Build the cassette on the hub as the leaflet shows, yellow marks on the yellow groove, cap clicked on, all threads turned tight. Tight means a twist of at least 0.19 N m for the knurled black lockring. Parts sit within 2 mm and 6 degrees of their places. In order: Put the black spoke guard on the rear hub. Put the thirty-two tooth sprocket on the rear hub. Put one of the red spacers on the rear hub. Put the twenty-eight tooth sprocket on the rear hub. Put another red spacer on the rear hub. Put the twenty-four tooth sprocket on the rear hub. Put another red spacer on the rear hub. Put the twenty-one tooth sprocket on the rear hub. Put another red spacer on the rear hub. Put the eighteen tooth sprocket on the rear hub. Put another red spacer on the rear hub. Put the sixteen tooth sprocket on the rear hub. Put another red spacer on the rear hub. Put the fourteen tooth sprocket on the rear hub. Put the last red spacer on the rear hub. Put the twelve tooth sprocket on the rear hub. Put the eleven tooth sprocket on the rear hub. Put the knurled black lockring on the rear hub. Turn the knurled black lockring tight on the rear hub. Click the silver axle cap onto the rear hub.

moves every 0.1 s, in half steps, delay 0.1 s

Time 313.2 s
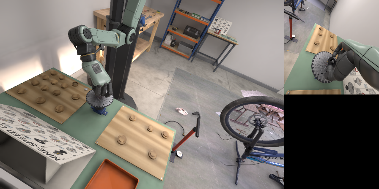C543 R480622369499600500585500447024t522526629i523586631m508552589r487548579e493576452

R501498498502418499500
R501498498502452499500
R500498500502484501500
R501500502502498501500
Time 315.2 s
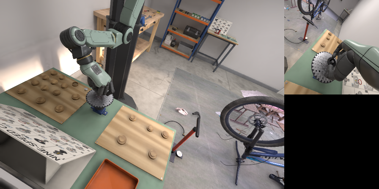C543 R480622369500600501581501442018t522530629i523582631m508552580r487549572e496578457

R499500502498582501500m500501497r500501497
R499500502498576501500
R501500502498572501500
R501500502498568501500m500501499r500502499
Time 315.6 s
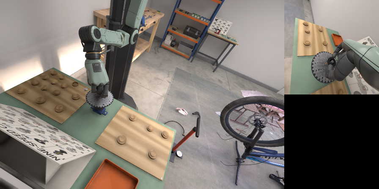C543 R480622369500600501539501408019t523530629i523582631m508553577r487550568e503581468

R501500502500562500500
R501500502500558500500
R501500502499558502500
R501500502499558502500
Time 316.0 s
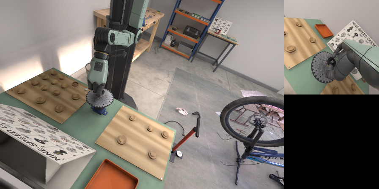C543 R480622369500600501486501401019t523530629i523582631m508554576r487552567e509582478

R501500502499558502500
R502500501499558502500
R502500501500560500500
R502500501500562500500
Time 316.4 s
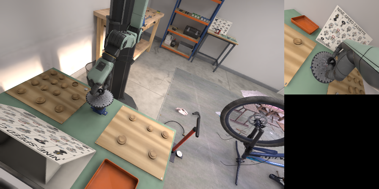C543 R480622369500600501445500417019t523530629i523582631m508554576r487552567e510582478

R502500501499562502500
R502500501499564502500
R502500501502570501500
R502500501502574501500
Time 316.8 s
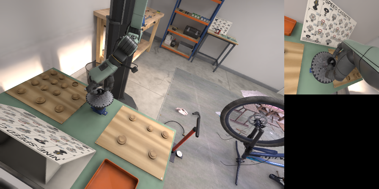C543 R480622369500600500412500453019t523530629i523582631m508554576r487552567e510582469

R502500501502578501500
R502500501502584501500
R502500501502584501500
R502498501502556501500
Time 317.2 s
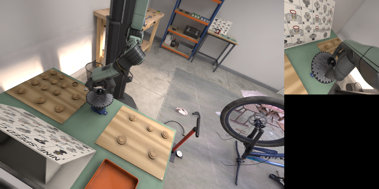C543 R480622369500600500401500513019t523530629i523582631m508554576r487552567e511578452

hold
R502498501502504499500
Rt498504498i501493497
R502498501500500500500t498504498i501492497
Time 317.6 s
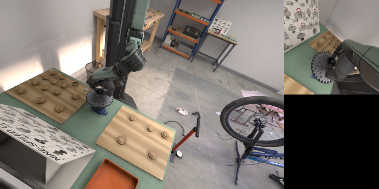C543 R480622369500600501404500529019t523530629i523582631m508554576r487552567e511576448

Rt499504498i501493497
Rt500501499i501497499
Rt501500500i500501500
Rt500499500
Rt500498500
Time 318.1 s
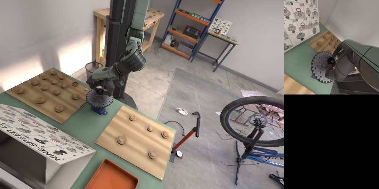C543 R480622369500600501404500529020t523530628i523583631m508554576r487552567e511576449

R500500500i500501500
Rt500497500i500503500
Rm500500501r500499501
Rm500499506r500498505
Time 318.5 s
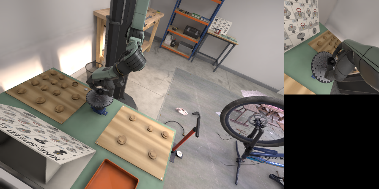C543 R481622369500600501404500529023t523527628i523585631m508554576r487552567e511576449

Rt499500500m500499507r500497508
R500500500500498500500m500500507r500497508
R500500500500486500500m500500507r500499506
R500500500500470500500m500500506r500500504
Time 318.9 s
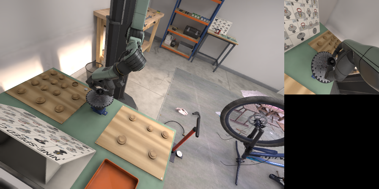C543 R480622369500600501404500527024t523527629i523586631m508553583r487548576e511576449

R499502502500448500500m500499505r500500503
R500500500500426500500
R499500502498418499500
R499500502498420499500
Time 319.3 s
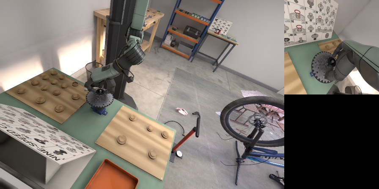C543 R480622369500600501403500475024t522527628i523586631m508552589r487548579e511581464

R500500500498424499500
R500500500498430499500
R500500500498436499500
R500500500498440499500
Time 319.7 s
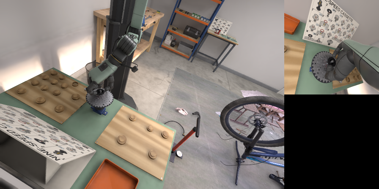C543 R480622369500600501430501428024t522527628i523586631m508552589r487548580e510582476

R500500500498442499500
R499500502499442498500
R500500500499442498500
R498498499498442499500
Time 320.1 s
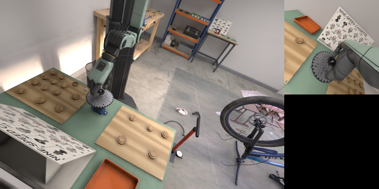C543 R481622369500600501464501407024t522527628i523586631m508552589r487548580e510582479

R498498499498442499500
R500500500501440498500
R500502500501440498500
R498500499500438500500
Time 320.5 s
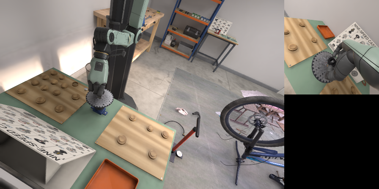C543 R481622369500600500514500401024t522527628i523586631m508552589r487548580e507582474

R500500500502432501500
R500500500502428499500
R498500499502424499500
R498500499502418499500
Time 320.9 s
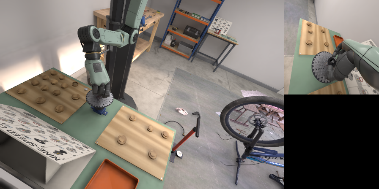C543 R481622369499600500558501419024t522527628i523586631m508552589r487548580e501581466

R500500500502414499500
R500500500502412499500
R500498500502412499500
R500498500502438499500
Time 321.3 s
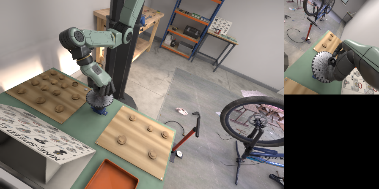C543 R480622369500600499598500480024t522527628i523586631m508552589r487548580e490573445

R500498500502474499500
hold
R501498502502500501500
Ri500499499
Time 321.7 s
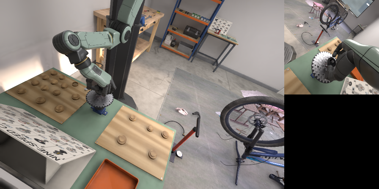C543 R480622369500600500600500491024t522527628i523586631m508552589r487548580e489571442

Rt500504500i500495499
Rt500505500i500495500
Ri500495500
R500500500i501495500
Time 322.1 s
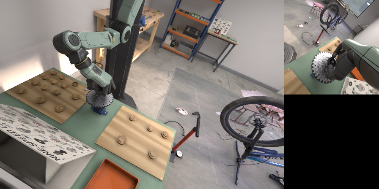C543 R480622369500600501600500491018t522530629i523581631m508552589r487548580e489571442

Rt500498500i500499500
Rt500500499i500497499m500500499r500500499
Rt500504498i501495497m500500496r500500496
Rt500506498i501493497
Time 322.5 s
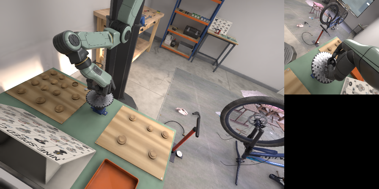C543 R481622369500600501600500491018t522530628i523580630m508552588r487548578e489571442

Rm500500496r500500496
Rt500506498i501491497m500500496r500500497
R500500500500510500500m500500496r500500497
R500500500500526500500m500500496r500501497
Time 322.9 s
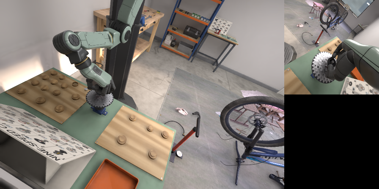C543 R480622369500600501600500490017t522531629i523581631m508552583r487548574e489571442

R500502500499550502500m500500496r500501497
R500502500499576502500
R500502500498590499500m500500497r500501497
R499502502498588499500
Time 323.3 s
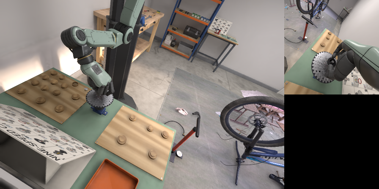C543 R481622369500600501580501440017t522531629i523581631m508552579r487550570e495577456

R499502502500584500500m500501498r500501498
R499500502500578500500m500501498r500501498
R499500502498574501500
R499502502498570501500
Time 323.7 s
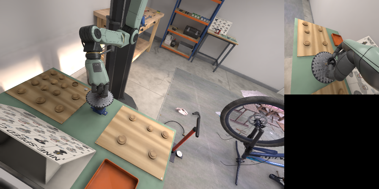C543 R481622369500600501532501405018t522531629i523581631m508553576r487551567e504581470

R499500502499564502500
R499500502499560502500
R499500502499558502500
R501500502499558502500
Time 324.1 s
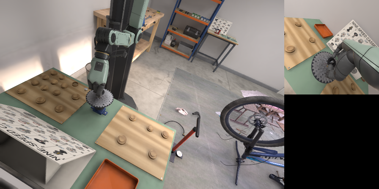C543 R480622369500600501485501401018t522531629i523581631m508553576r487551567e509582478

R501500502500558500500
R499500502500558500500
R501500502499558502500
R501500502499560502500
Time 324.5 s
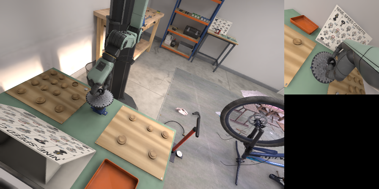C543 R480622369500600501443500418017t522531629i523581631m508553576r487551567e510582478

R501500502500562500500
R501500502500562500500
R501502502502566501500
R501502502502572501500
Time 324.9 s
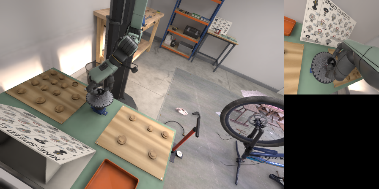C543 R480622369500600500415500448017t522531629i523581631m508553576r487551567e510582474

R501500502502576501500
R501502502502582501500
R501502502502586501500
R501500502502568501500
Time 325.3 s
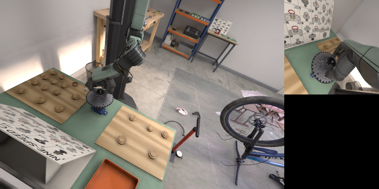C543 R480622369499600500401499515018t523531629i523581631m508553576r487551567e511578453

R502500501502532501500
R501500502501508498500
hold
hold
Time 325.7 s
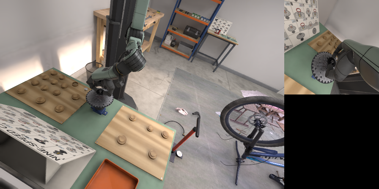C543 R480622369500600500405500530018t523531629i523581631m508553576r487551567e511576449

R502500501500500500500
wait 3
Rt500504499i501495498
Rt500501500i500499500
Rt500499500i500501500
hold
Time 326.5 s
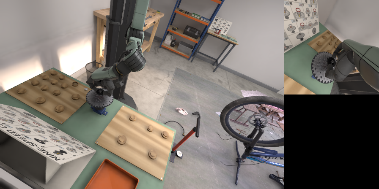C543 R480622369500600501405500530018t523531629i523581631m508553576r487551567e511576448

R500500500t500498500i500502500
Rt500498500
Rt500496500i499504500m500500501r500500501
Rm500499506r500498506
Rt499498500m500500507
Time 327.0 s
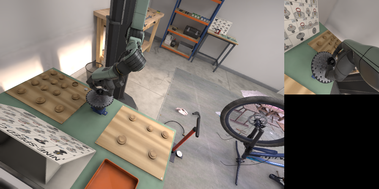C543 R480622369500600501405500530022t523528629i523584631m508553576r487551567e511576448

Rt499500500i500501499m500501508r500499506
R500500500500494500500m500500507r500499507
R502500501500480500500m500499506
R502502501500460500500r500499504
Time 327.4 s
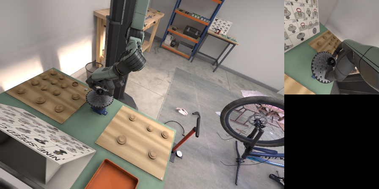C543 R480622369500600501404500528024t522526629i522586630m508553585r487549575e511577449

R499502502500438500500m500500502r500500502
R499500502500422500500
R499498502498418499500
R500498500498422499500
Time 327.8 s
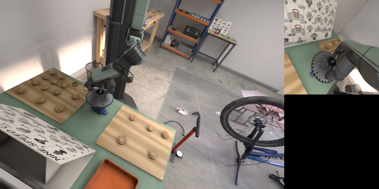C543 R480622369500600502401500484024t522527629i522586630m508552589r487548580e511580461

R500500500498426499500
R500500500498432499500
R500500500498438499500
R500500500498440499500
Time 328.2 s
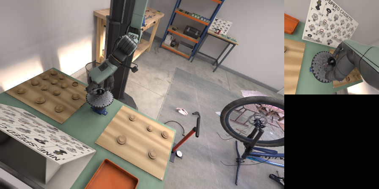C543 R480622369500600502429501429024t522527629i522586630m508553589r487548580e510582477

R500500500498440499500
R499500502498442499500
R500500500498444499500
R498500499499442498500
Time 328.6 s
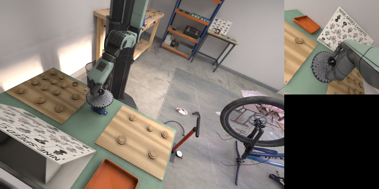C543 R481622369499600501468501405024t522527629i522586630m508553589r487548580e510582479

R498500499501442498500
R500500500501442498500
R500500500501438498500
R498500499500434500500
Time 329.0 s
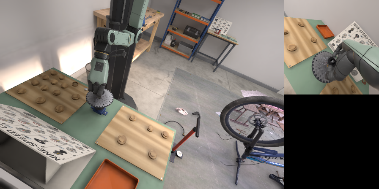C543 R481622369500600500513501401024t522527629i522586630m508553589r487548580e506582473

R498500499500432500500
R500500500502426499500
R500500500502418499500
R498498499502432499500
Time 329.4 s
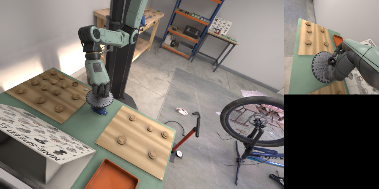C543 R481622369499600500557500418024t522527629i522586630m508553589r487548580e501580465

R500498500502466499500
hold
hold
hold
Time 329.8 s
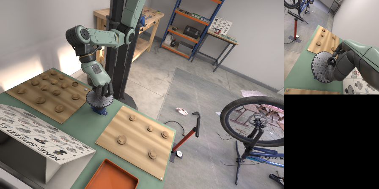C543 R481622369500600500580500439024t522527629i522586630m508553589r487548580e496578457

hold
Rt500501500i500499500
Rt500505500i501495500
R500500500
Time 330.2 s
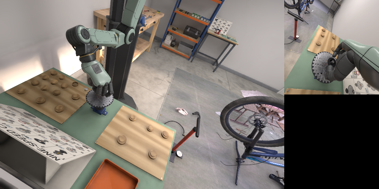C543 R481622369500600500579501439023t522527629i522586630m508553589r487548580e495578457

Ri501495500
Rt500498500i499500500
Rt500501499i500497499m500500499r500500499
Rt501504498i501495498m500500496r500500496
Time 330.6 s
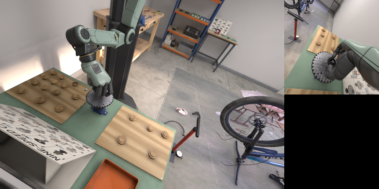C543 R481622369500600501579501439020t522529629i523583631m508553589r487548580e495578456

Rt501506498i501493498
Rm500500496r500500496
R500500500500512500500t500507498i501492497m500500496r500500497
R500500500500530500500m500500496r500500497
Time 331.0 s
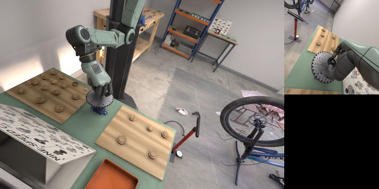C543 R481622369500600500579501439019t522529629i523582631m508553585r487548576e495578456

R500502500500552500500m500500496r500500497
R500502500500570500500m500500496r500501497
R500502500498576499500
R499502502498572501500m500500497r500501497
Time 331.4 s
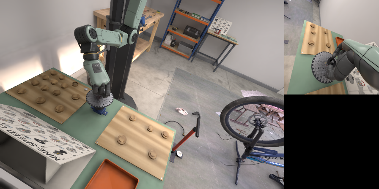C543 R481622369500600501546501411019t522529629i523582630m508553579r487549571e503581468

R499500502499568502500
R500500500499564502500m500501498r500501497
R500500500498560501500
R499500502498558501500
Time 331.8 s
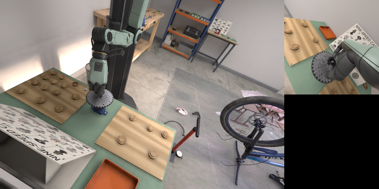C543 R481622369500600501502501400019t522530629i523582630m508553577r487550569e508582475

R499500502500558500500m500501499r500501499
R500500500500558500500
R499500502499558502500
R499500502499548502500
